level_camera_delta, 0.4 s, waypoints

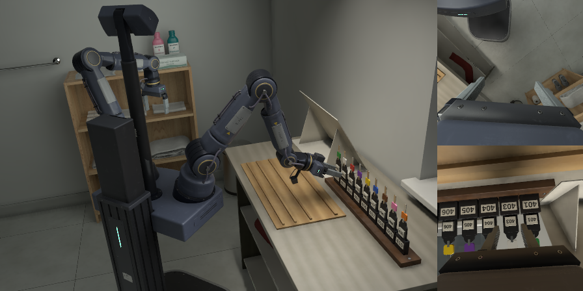R 392 841 1477, 87 45 18, -20 0 98, 46. L -346 683 1899, 0 100 0, -84 0 54, 110. Base. Camera 955, -3 43 90, 100 8 0

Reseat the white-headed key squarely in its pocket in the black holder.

R521503505500500501500 L500500500500500500500 B500500500
